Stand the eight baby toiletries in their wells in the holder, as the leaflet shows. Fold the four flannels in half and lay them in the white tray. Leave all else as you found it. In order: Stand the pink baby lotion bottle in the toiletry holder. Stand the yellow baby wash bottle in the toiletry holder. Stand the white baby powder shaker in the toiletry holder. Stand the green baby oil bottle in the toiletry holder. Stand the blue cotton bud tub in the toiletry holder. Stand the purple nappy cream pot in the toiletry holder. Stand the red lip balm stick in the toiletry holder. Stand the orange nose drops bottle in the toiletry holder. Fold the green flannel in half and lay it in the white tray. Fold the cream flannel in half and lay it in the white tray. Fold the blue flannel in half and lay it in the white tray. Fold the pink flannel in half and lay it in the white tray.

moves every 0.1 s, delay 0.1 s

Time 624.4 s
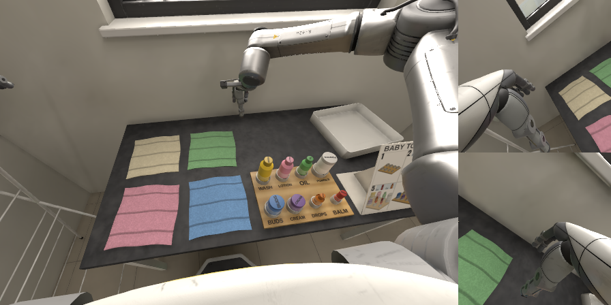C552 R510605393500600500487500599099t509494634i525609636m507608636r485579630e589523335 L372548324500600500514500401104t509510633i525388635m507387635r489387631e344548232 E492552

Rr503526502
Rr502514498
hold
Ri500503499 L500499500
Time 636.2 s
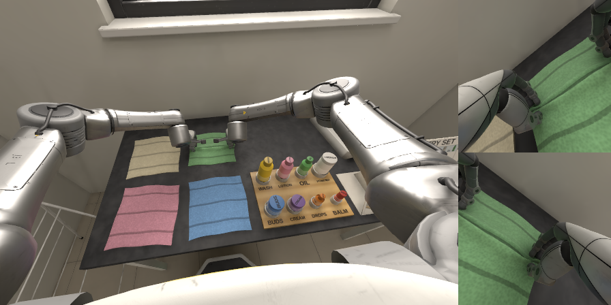C552 R502666392500600500491500600018t517537632i524569634m507574634r489569631e569563340 L454666387500600501509501400020t516464632i524430634m507426634r489431631e402564316 E492552

Rm500497501 Lt499505501r500502500
Rt499495501r500498500 Lr500502500
R500503498t499495501i501502501r500499500 L500502497t499504501i500499501r500501500
Rt499494501i501504501m500499500r500503500 Lt499505501i501497501m499500500r500497500
Rt499492501i501505501m500502500r500507500 Lt499506501i501495501m500499500r500493500
R501502497t499492501i500506501m500503500r500508500 Lt499506501i501494500m500499500r500492500
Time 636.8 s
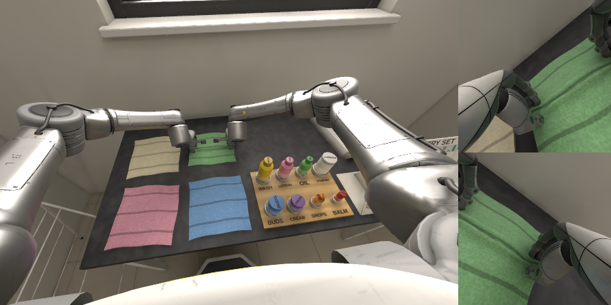C552 R501666392500600501491499600022t516533633i525570635m507573635r489571631e569563340 L454666387500600501509501400025t515469634i525430635m506426635r489429631e402564316 E492552

R501502497t498492501i500506501 Lt499506500i500494500m500499500
Rt499492501i500506501m500502501 Lt499506501i500494501
Rt499494502i500503501m500500501r500499500 Lt499504501i500498501m500501501r500502500
Rt500500501i500501500r500496500 Lt500498500m500500501r500504500
